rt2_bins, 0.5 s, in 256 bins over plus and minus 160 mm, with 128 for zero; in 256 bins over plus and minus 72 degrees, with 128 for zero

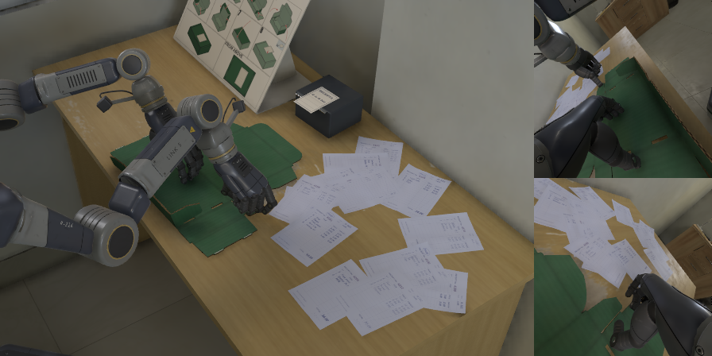R 613 -125 17, -4 9 -100, 44 -89 -10, 29, tips 16 16 107, 16 77 108, 6 44 75, -10 40 66, -22 39 60. L 541 73 17, 1 -1 -100, -18 98 -1, 84, tips 15 3 125, 21 -97 125, 4 -96 125, -12 -97 122, -28 -97 106. Base. Camera 65 -1042 1060, 41 62 -67, 84 -54 0

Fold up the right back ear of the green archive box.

0 127 128 117 128 128 128 177 128 128 128 128 128 128 128 128 128 128 128 128 128 128 128 128 128 128 128 128 128 29 128 128 128 128 128 128 128 128 128 128 128 128 128 128 128 128 128 128
